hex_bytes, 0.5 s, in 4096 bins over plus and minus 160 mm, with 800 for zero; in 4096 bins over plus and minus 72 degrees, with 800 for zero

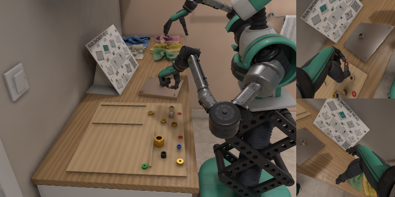R 148 386 1430, 0 100 0, -99 0 10, 96, tips 15 -12 123, 21 106 124, 4 106 125, -13 107 122, -28 104 102. L 83 537 1044, 0 100 0, 79 0 -61, 5, tips 18 -32 107, 18 -60 108, 6 -44 65, -10 -41 58, -22 -41 53. Base. Camera 625, -1 49 87, 100 3 0

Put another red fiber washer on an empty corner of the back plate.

800800800800800800000800800800800800800800800800800800800800800800A3277DA4E80380C7B3FFF800800800800800800800800800800800800800800800800800800
